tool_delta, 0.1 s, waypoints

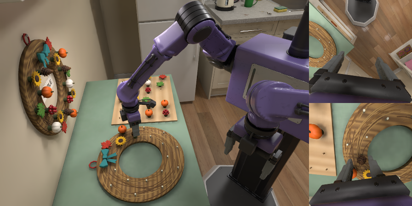R -118 667 622, 0 100 1, 34 1 -94, 46. L 224 485 327, 0 100 0, 67 0 -74, 94. Base. Camera 738, -3 64 77, 100 5 0

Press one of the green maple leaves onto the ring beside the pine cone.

R555425466500500522515 L501501500500500500500 B500500501
